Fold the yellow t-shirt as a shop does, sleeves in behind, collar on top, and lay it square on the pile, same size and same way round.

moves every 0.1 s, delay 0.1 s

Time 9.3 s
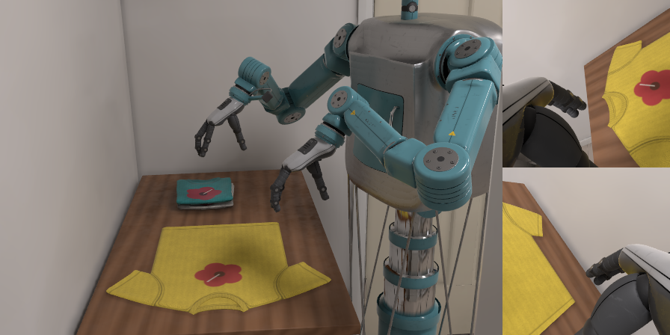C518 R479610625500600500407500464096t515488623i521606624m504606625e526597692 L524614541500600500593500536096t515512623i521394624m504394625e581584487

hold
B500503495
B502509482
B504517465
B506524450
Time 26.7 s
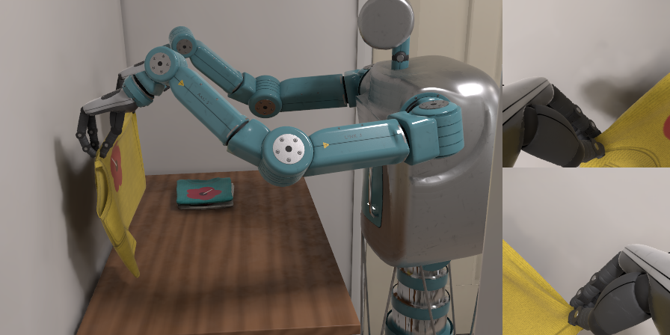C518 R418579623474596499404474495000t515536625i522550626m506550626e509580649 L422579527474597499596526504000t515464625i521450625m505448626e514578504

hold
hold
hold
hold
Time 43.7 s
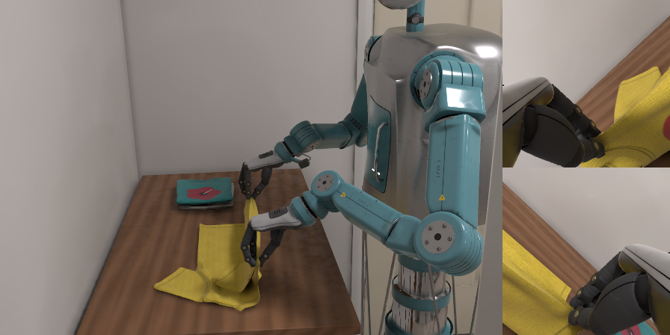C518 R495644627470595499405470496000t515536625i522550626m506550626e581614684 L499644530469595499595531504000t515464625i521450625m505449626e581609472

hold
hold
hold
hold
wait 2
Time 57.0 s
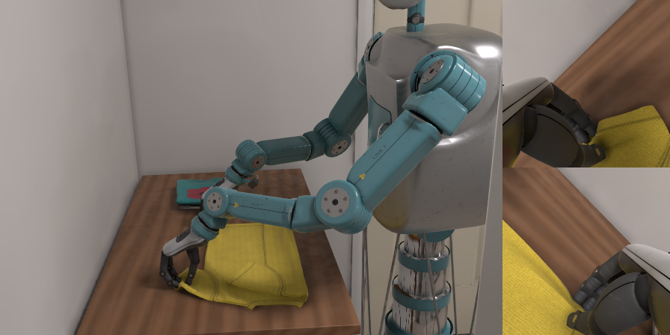C518 R472665625500600500400500495009t515533625i521558626m504557626e557616666 L456665549499600501600501504009t515467624i521444625m504442625e543608512

R499504501t500507500i500494500m500495500 Lt501495500i500505500m500505500
Rt500508499i500493499m500494499 L500505499t500494500i500506499m500505500
R500504501t500504499i500493499m500494500 Lt500494500i500506499m500505500
R500503500t500505498i500495499m500498499 Lt500496500m500505500
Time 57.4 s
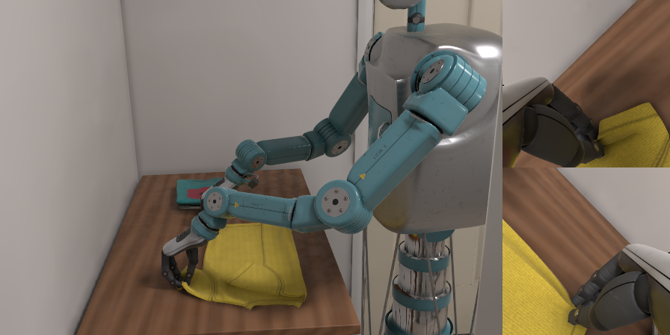C518 R471665625500600500400500495000t515537626i521553626m504552626e557616666 L456665549499600501600501504000t515464625i522449626m504448625e542607512

Rt501516495i499490496m500495497 Lt500498499m500505500
R500504500t503527490i498484493m500492495 L501504499t502485495i499508497m500503498
Rt504534485i497479490m501489494 Lt503473490i498515494m500506496
Rt504533485 Lt504465485i497520490m501508494
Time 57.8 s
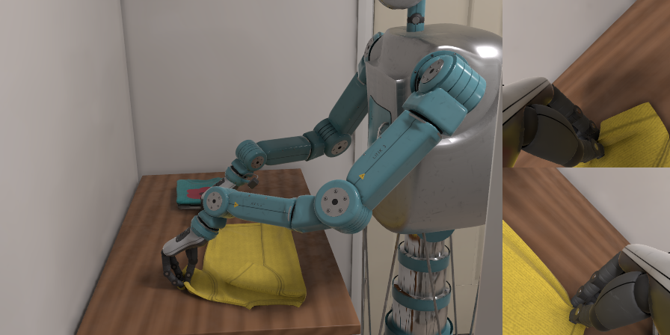C518 R471665625500600500400500495000t514540625i522551626m504551626e557616666 L456665549500600501600500504000t514463625i521451625m504452625e542608512

R500503501 Lm501508495
L500504499
Ri496480490
R500504500
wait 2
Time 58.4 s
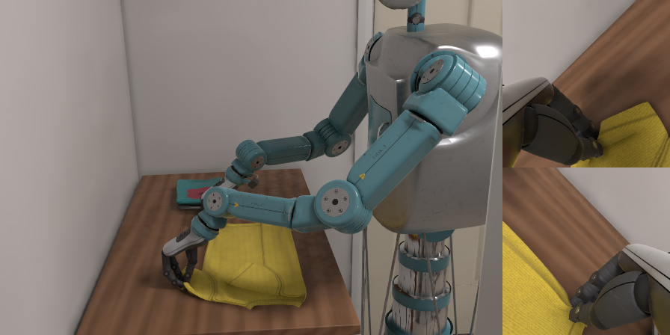C518 R471665625500600500400500495000t515540625i522551626m507551626e557616666 L456665549500600500600500504000t514462625i521450626m505451625e542607512

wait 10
R501501500500500501500 L502498500500500501500
R502499501500500503500 L504492500499500502500
R503497501500500505500 L506484500499500503500
R504494501500500506500 L508480500500500504500
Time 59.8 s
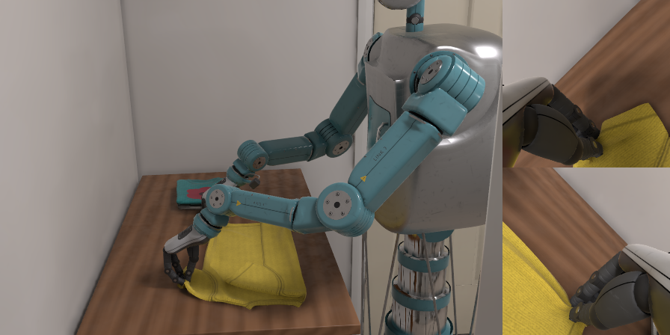C518 R472665625497600500400497495000t515540625i522551626m507551626e558616667 L457663549498600500600502504000t514462625i521450626m505451625e544608510

R505492501500500507500 L510478501500499505500
R506493500499500508500 L513479500499499505500
R507494500499500508500 L517480501499500505500
R508494501500500508500 L521481501500500505500
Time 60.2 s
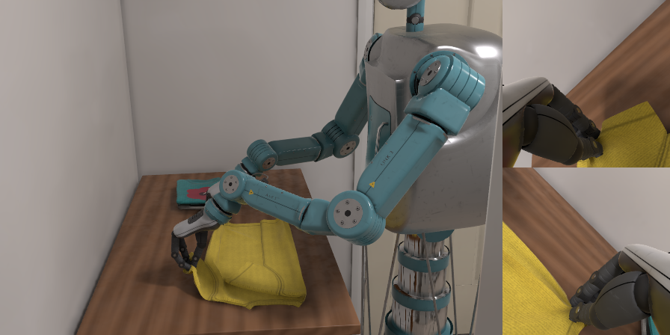C518 R474661626484599499401484495000t515540625i522551626m507551626e565618670 L463652549489599499599511505000t514462625i521450626m505451625e549611504

R509494501500500508500 L523484501500500505500
R509495501499500507500 L525487502499500504500
R509497501499500506500 L526489502499500504500e515505488
R509498500500500506500 L524491502500500504500
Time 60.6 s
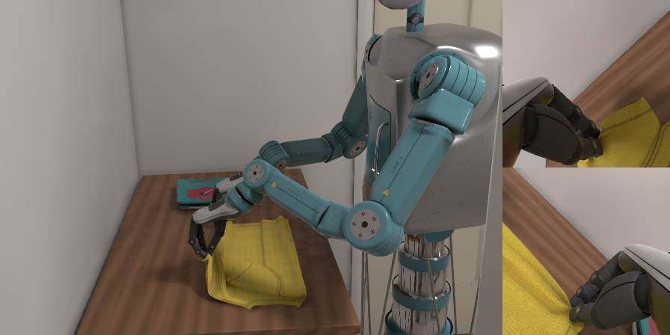C518 R477659626475597499403475495000t515540625i522551626m507551626e571619671 L472647549483598499598517505000t514462625i521450626m505451625e555614500

R508498500500500506500 L521493501500500503500
R507498500500500504500 L517495501499500502500
R504499500500500502500 L510497502
L503499501500500500500
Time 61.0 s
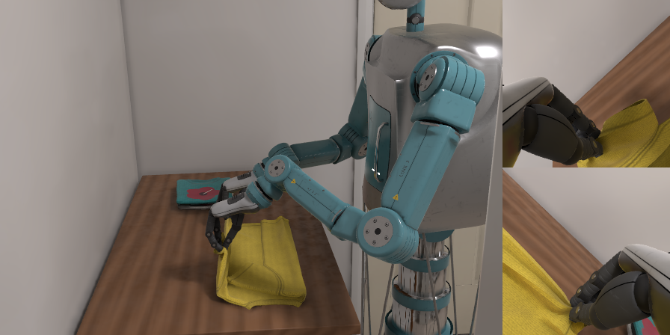C518 R480658626468595499405468495000t515540625i522551626m507550626e577620672 L480643550478598499597522505000t514462625i521450626m505451625e561616496

hold
hold
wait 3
R502500501500500502500 L506502500500500501500
R504500501499500503500 L513503500500500502500
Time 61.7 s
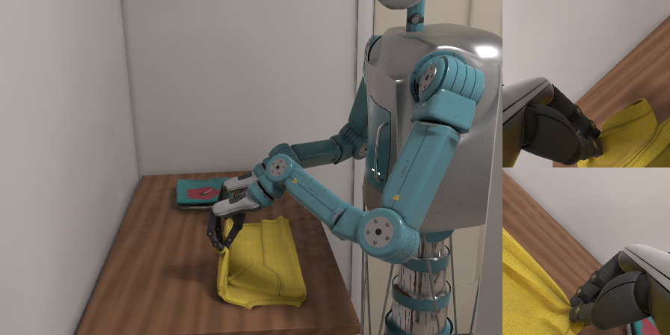C518 R480658626468595499405468495000t515540625i522551626m507550626e577620672 L480643550478598499597522505000t514462625i521450626m505451625e561616496

R507500500499500504500 L518503501500501503500
R507499500500501505500 L519504501500501504500
R508500500500501505500 L521506501500500504500
R508501501499500505500 L523507501499500504500
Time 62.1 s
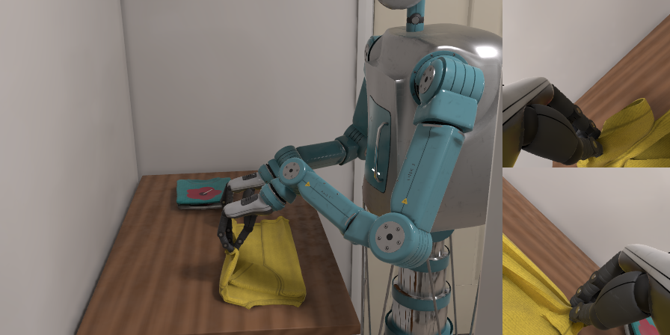C518 R482658626463593499407463496000t515540625i522551626m507550626e582621672 L487645550474597499596526504000t514462625i521450626m505451625e567618494

R508502501499500506500 L524508502500500505500
R508502501500500506500 L523510502500500505500e521503493
R509503500500500506500 L522512501499500505500
R508504500500500506500e516501496 L521513501499500505500
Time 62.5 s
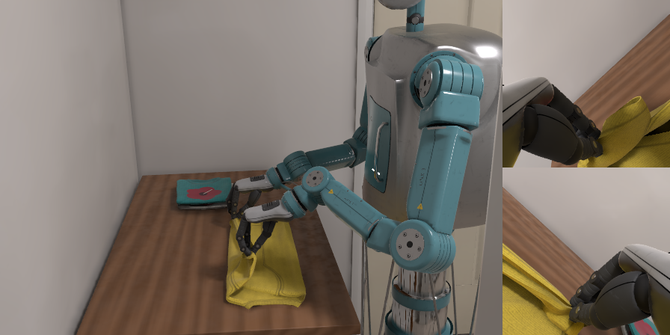C518 R486658626455589498411455496000t515540625i522550626m507550626e589622671 L497648550467595499594533504000t514462625i521450626m505451625e577620491

R507504501499500506500 L520515502500500505500
R507505501499500505500 L518516501500500505500
R506505500500501505500 L515515501500500505500
R505505500500501505500 L513513501500500504500
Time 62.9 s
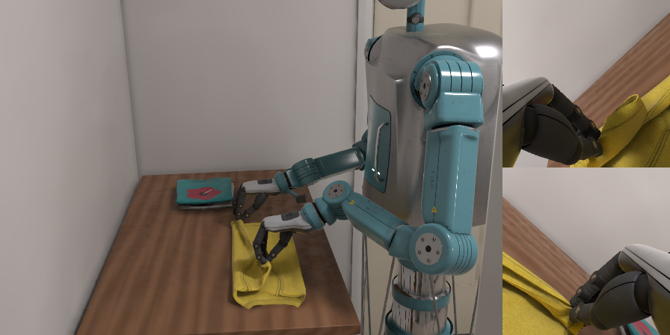C518 R489660626448585497415448497000t515540625i522550626m507550625e595622668 L505654551460592498592540504000t514462625i521450626m505451625e586621490

R505504500500500504500 L511512500499500503500
R504504501500500503500 L509510500499500503500
L505506501
hold
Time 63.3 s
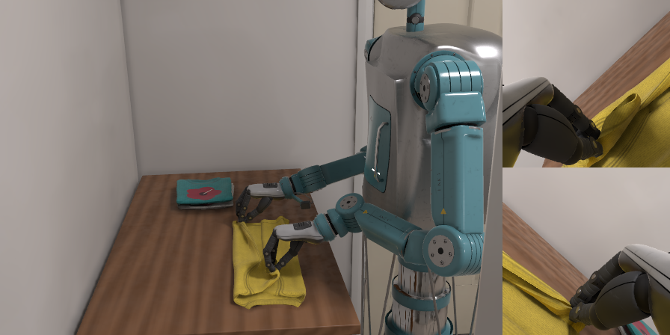C518 R490662626443582498418443497000t515540625i522550626m507550625e601623663 L510659551455589498589545504000t514462625i521450626m505451625e592621490

L500500500
hold
hold
R499499500 L498498500
R498498500 L496497500500500501500
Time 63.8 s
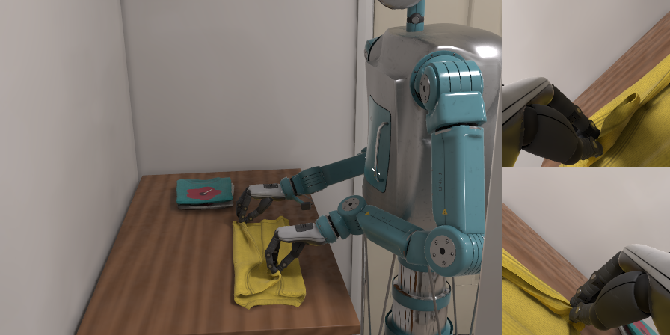C518 R490662626442582498418442497000t515540625i522550626m507550625e601624663 L510659551455589498589545504000t514462625i521450626m505451625e592621490

R497498499500499500500 L494496500
R496498499 L493496500500500502500
R496499500 L493498500500500502500
R497500500 L493501499500500503500
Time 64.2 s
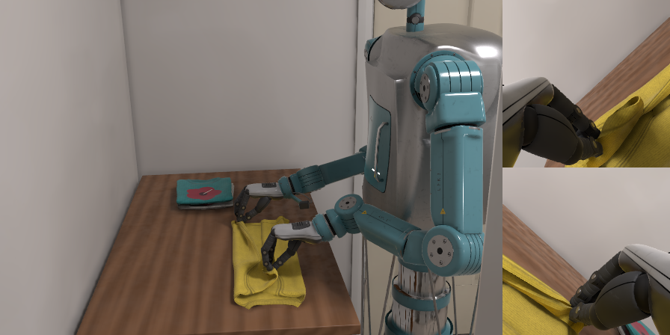C518 R489661626442582497418442496000t515540625i522550626m507550625e599623664 L507658551453588498588547504000t514462625i521450626m505451625e591621490

R497501500 L494503499
R497502499 L496504500500500502500
L498502500
hold
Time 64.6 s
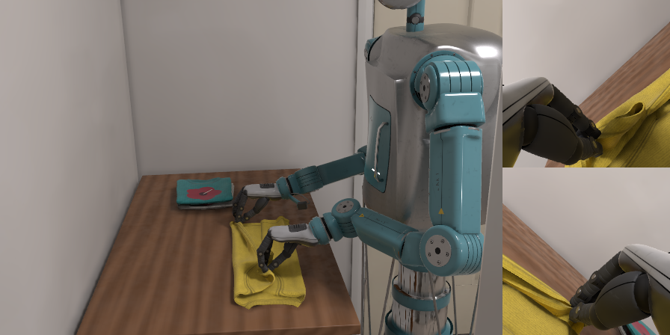C518 R488661626442582497418442496000t515540625i522550626m507550625e598624664 L505659551450587498586550504000t514462625i521450626m505451625e590622491

hold
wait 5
R501499501500500498500t503528487i497484492m498492495 L501500500500500499500t504471487i498518491m500506496
R502499501500500496500t501512494i498499498m498501498 L503500500500500497500t503487494i499504497m499496499
R503498500501500494500t500492499i499512500m498512500 L504499501500500496500t502506499i500488501m499489500
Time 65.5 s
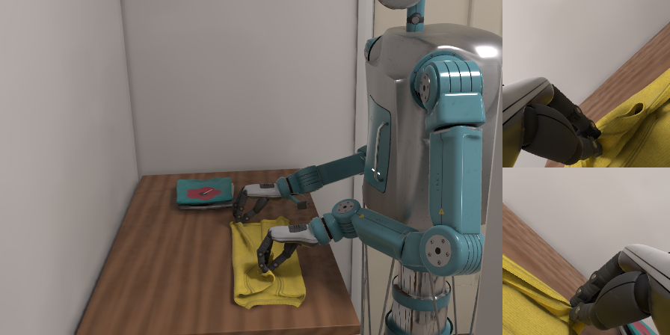C518 R488661626443582497418443496000t515540625i522550626m507550625e598624664 L505659551450587498587550504000t514462625i521450626m505451625e590622491

R504498500501500493500t500485500i499516501m499517501 L505499501501501495500t501514500i500484501m499484501e496498496
R504498500500500493500t501483500i500517500m499517501 L505498500501500494500t502517500i500483500m500485501
R504498501500500493500t500489500i500510500m499509500 L505499500500500494500t500511500i500490499m500490501
R505499501501500492500t500497500i500503500 L505499501500500495500t500504500i500496499m500496500
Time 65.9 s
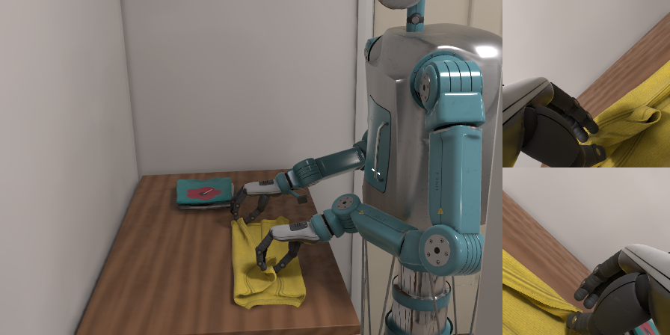C518 R490660626452588498412452496026t515526624i521568626m504568626e594622671 L508659551458591499591542504025t515474624i521433626m504434625e589621490

R505499500501500492500i500499500 L505499501500500495500
R504499500500500494500m500499500 L504498500500500495500t500499500i500501500
R503499500500500495500 L503499500501500496500t500499500
R502499500
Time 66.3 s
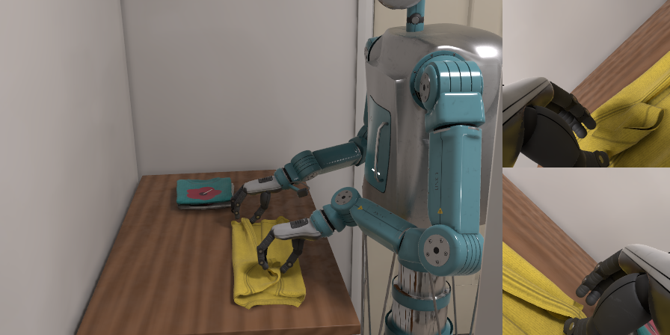C518 R492660626461592498408461496029t515525625i521568626m504569625e592621673 L510658551464593499593536504029t515475624i521431625m504432625e589621490

hold
hold
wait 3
R499500501
hold
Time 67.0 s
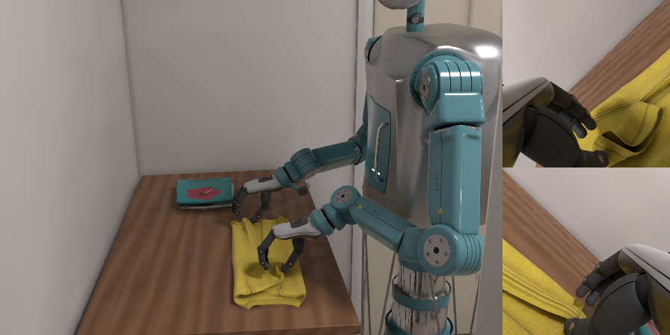C518 R493660626463593498407463496028t515525625i521568626m504568625e591620674 L510658551466594499594534504028t515475624i521432625m504432625e589621489

hold
hold
R505500500500500497500 L505501500500500497500
R510501500500500494500 L510501499500500494500
R511501500501500492500 L512501499500500493500
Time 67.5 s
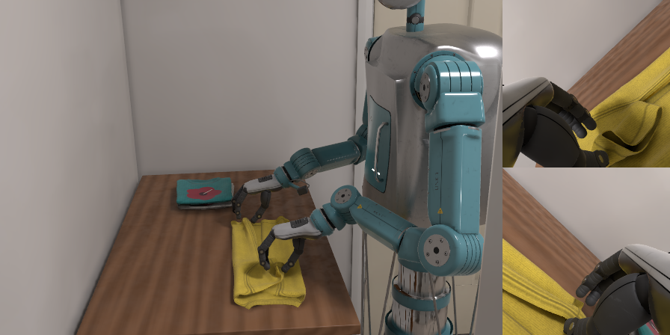C518 R493660627465594498407465496028t515525625i521568626m504568625e591620674 L511659551467595499594533504028t515475624i521432625m504432625e589621489

R511501500501500492500 L511502500500500493500
R510500500500500492500e494496507 L510501500500500494500
R509500500500500492500 L509500501500500494500
R507500501501500492500 L509500502500500493500
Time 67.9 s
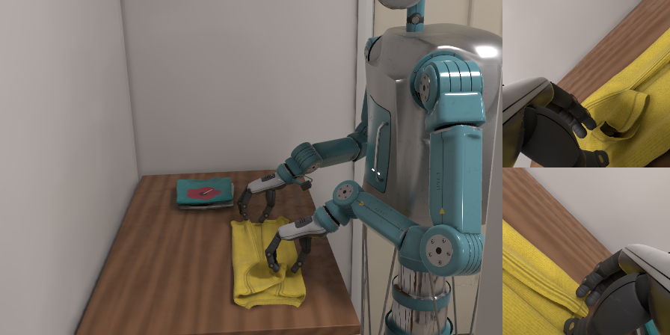C518 R499661627477597499403477496028t515525625i521568626m504568625e589619677 L517659551478597499597522504028t515475624i521432625m504432625e590621489

R506500501501499493500 L508500502500500493500
R506498501500497494500 L507499502500502494500
R506496501500495495500 L506496503500504495500
R504491501501493495500 L506493504500506495500
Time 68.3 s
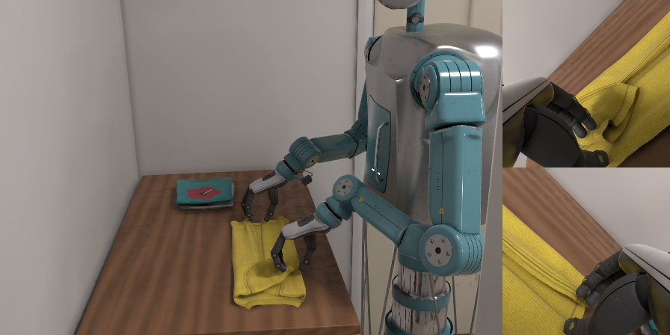C518 R502660627486599499401486494028t515525625i521568626m504568625e587618679 L520659552486599499599514503028t515475624i521432625m504432625e589621489

R503488501501492495500 L505490504500507496500
R503488501501492496500 L504489504500506496500
R502488501500491496500 L504489504500506496500
R501489501500489497500 L503490505500508497500
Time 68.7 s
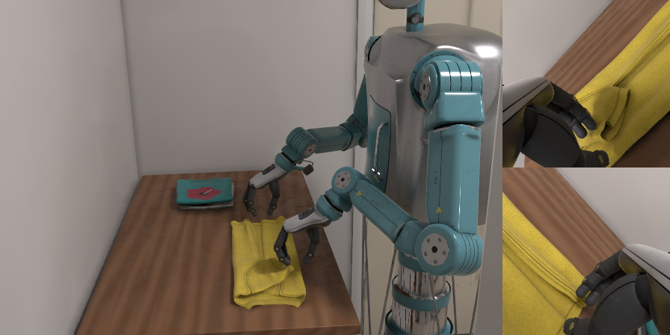C518 R504655627493600499402493481028t515525625i521568626m504568625e582613686 L523655554493600500600507493028t515475624i521432625m504432625e586620488

R499491501501488498500 L502492505500509498500
R499493500501487499500 L502493505500509499500e489496494
R498492500500487499500 L501493506500509499500e489496495
R497492501500487499500 L500493507499509499500
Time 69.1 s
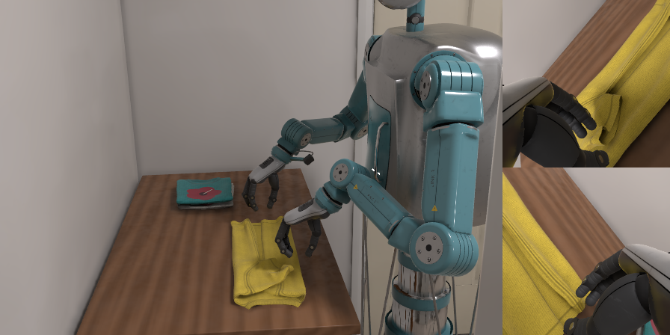C518 R504652628496600499406496466028t515525625i521568626m504568625e578609690 L524651555496600501598504481028t515475624i521432625m504432625e583619486

R496493502500487499500 L500493509500509499500
R496494502500487499500 L500494510500509499500
R495493501500487499500 L498494510500509499500
R495494500500487499500 L498494511500509499500
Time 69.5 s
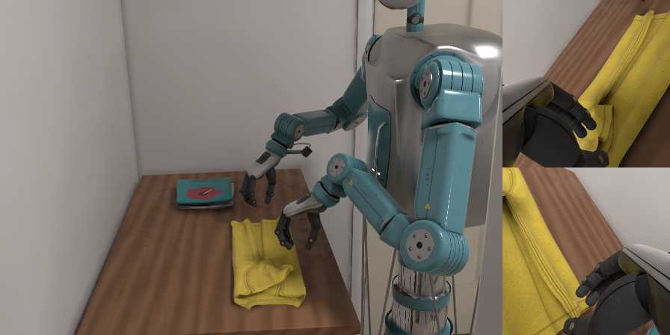C518 R503649628497600499415497448028t515525625i521568626m504568625e574603695 L524649559497600500595503468028t515475624i521432625m504432625e579618486

R494494501501487499500 L497495511500509499500
R493495501501487499500 L497495512500508499500
R492496501500487499500 L496495513500508499500
R490496501500487499500 L495496513499509499500
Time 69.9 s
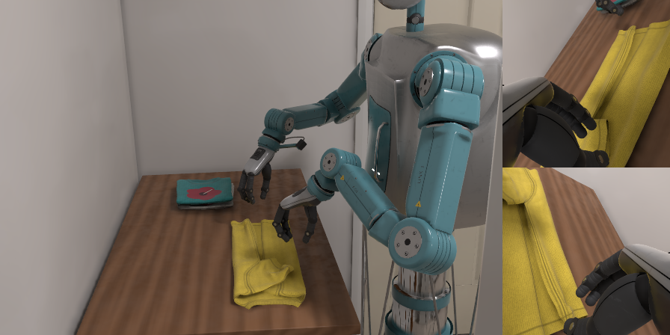C518 R500646629499600500427499432028t515525625i521568626m504568625e568598697 L524646564498600500590501456028t515475624i521432625m504432625e574617488

R490496501500487499500 L495497512500509499500
R494497500500492500500 L497498508500505499500
hold
hold
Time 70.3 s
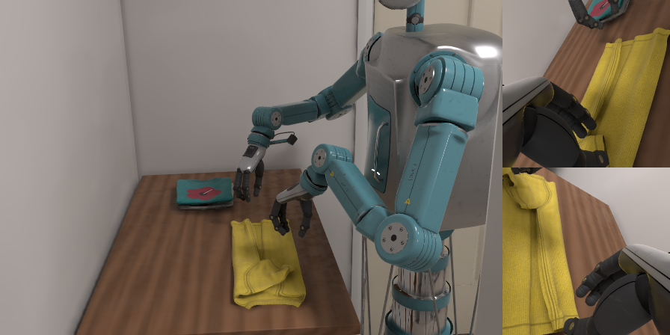C518 R496645629500600500439500421028t515525625i521568626m504568625e563596697 L522645569500600499584500446028t515475624i521432625m504432625e568617491

R500500500
Rt500498500i500502500m500502500 L499500501500501500500t500503500i500497500m500497500
R499501500500498500500t500497500i500504500m500504500 L499500507500503500500i500496500m500496500
R498500499500495500500t500497500 L499500513500506500500t500503500
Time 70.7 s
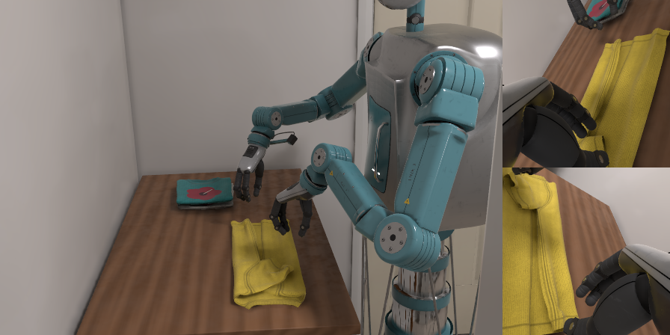C518 R497645629500600500439500421028t515525625i521568626m504568625e563596697 L522645569500600499584500446029t515475624i521432625m504431625e568617491

R497500498500493499500 L498500518500509500500
R497500498500492500500 L497500521500511500500
R497500498500491500500 L496499525501512500500
R497500498500491500500 L497499527501513500500
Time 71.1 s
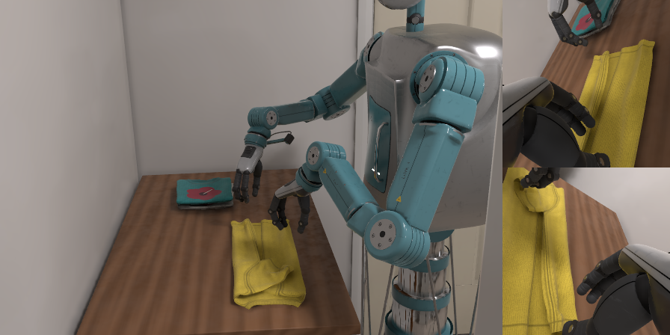C518 R496645628500600500447500415035t515522625i521572626m504572625e561596696 L521645576500600499577500436035t515478624i521428625m504428625e564617495

R496500498500490500500 L496499529500514500500
R496499497500489500500 L496500530500515500500
R496499497500489500500 L496500532500516500500
R496499497500489500500 L496499532501516500500
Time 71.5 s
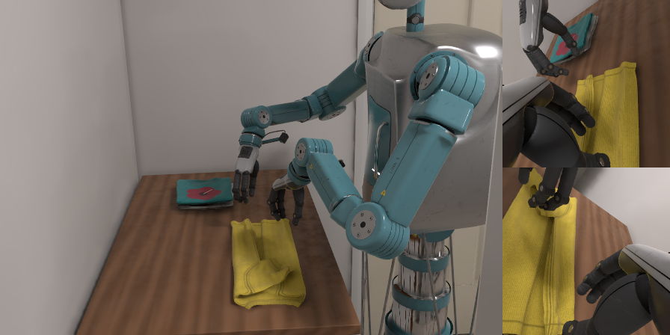C518 R494645627500600500461500408035t515522625i521572626m504572625e557596694 L520645589500600499562499421035t515478624i521428625m504428625e556616503

R496500497500488500500 L496499533501516500500
R496500497500488500500 L496499532500516500500
R495500498501489500500 L496499532500515500500
R496500497501489499500 L496500531501515500500
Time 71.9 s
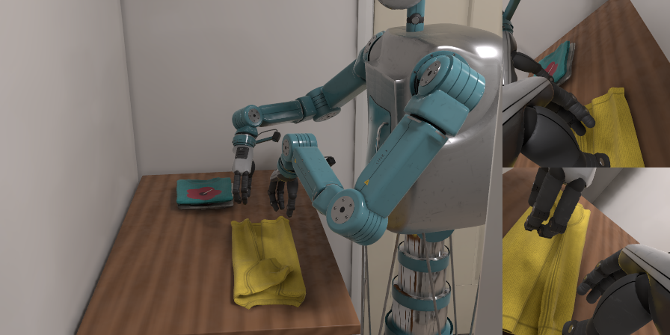C518 R492645626500600500477500403035t515522625i521572626m504572625e553596691 L518645603500600499541499409035t515478624i521428625m504428625e548613514

R496499497500490499500 L496499529501514500500
R497499498500490500500 L497499527501513500500e485486522
R497500498500491500500 L497500525500513500500e483483520
R497500498500492500500 L497500523500511500500e483481518
